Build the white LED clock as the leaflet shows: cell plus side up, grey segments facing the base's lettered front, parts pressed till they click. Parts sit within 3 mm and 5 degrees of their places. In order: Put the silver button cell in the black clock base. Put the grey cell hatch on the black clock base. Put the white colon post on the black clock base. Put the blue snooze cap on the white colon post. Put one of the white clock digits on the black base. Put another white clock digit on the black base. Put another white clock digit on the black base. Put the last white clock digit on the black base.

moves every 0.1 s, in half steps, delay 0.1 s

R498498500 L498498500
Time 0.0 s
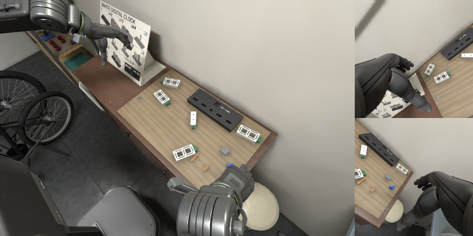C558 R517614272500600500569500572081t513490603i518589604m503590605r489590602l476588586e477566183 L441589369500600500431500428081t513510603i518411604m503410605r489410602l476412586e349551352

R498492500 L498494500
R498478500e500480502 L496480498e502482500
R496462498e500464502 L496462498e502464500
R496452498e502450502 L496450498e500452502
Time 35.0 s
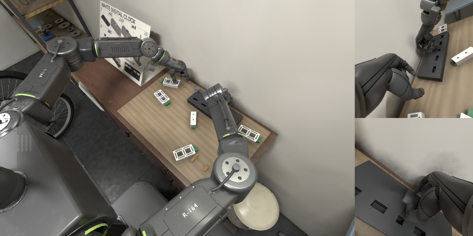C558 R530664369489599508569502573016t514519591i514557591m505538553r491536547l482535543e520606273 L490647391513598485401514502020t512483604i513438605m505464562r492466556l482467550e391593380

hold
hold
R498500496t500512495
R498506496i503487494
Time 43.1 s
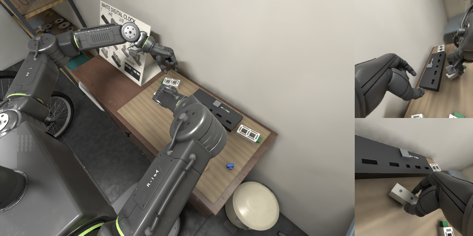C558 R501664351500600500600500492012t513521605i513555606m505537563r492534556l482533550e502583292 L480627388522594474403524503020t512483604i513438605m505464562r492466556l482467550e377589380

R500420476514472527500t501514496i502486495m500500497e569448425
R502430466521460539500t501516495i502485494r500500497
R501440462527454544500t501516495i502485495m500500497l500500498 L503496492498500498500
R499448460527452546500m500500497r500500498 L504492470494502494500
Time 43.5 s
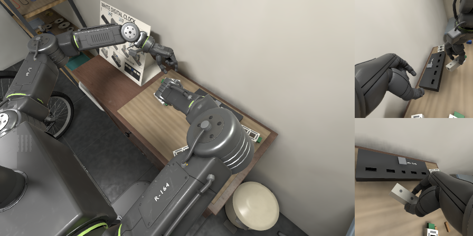C558 R500651347484598507598515509010t513523604i513554605m505537560r492534553l482533548e511573281 L480627388523594474403524503020t512483604i513438605m505464562r492466556l482467550e377589380

R499452462529450548500r500500498l500500498 L508486441487504489500
R497454462527450548500m500500497r500500498l501500498 L510480411483506483500
R499456462529450550500 L515476391476508478500
R499456462529450550500t502515496m500500497r500500498l500500498e535534423 L516474381474508476500e492518501
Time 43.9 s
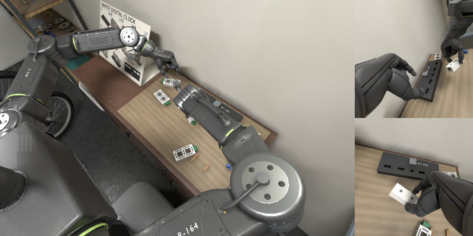C558 R499643341455588513584537541010t513523604i513554605m505537556r492534551l482533546e525573260 L482624378528590466405531504020t512483604i513438605m505464562r492466556l482467550e376590380

R500456464529450550500e538554403 L518474377472508476500e498520502
R500456466529450548500 L516474377472508476500e504520502
R502460468527452546500m500501498r500501498l500501499 L516476381474508476500
R502466472525458540500 L515478395476508478500
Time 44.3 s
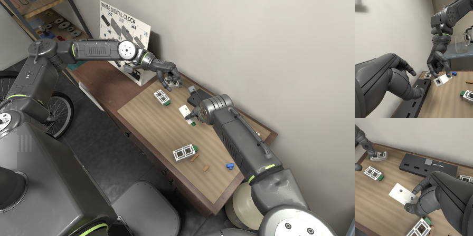C558 R498635336428569509555548568010t513523604i513554605m505537554r492534549l482533544e533581243 L486620356539579452411545502020t512483604i513438605m505464562r492466556l482467550e374593380

R501470478520466533500 L510482415481506483500
R499482486513480521500 L505488448487504489500
R497490492507490512500r500501499l500501499
L499496492
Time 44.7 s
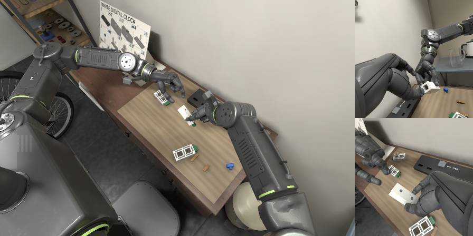C558 R498630332417555501533548582011t513523604i513554605m505538553r492534548l482534544e534590237 L488617343544570443415553500020t512483604i513438605m505464562r492466556l482467550e376597380

hold
hold
L497508492498498494500
L497516488495494488500
